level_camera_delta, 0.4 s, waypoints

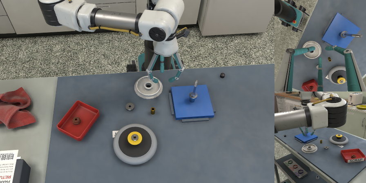R 80 818 657, 1 100 -1, 6 -1 -100, 44, tips 0 -28 199, 24 15 200, -25 14 200. Camera 928, -1 81 59, 100 2 0

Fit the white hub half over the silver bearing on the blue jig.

R449561524501500500501t500500501i500500500m500500500
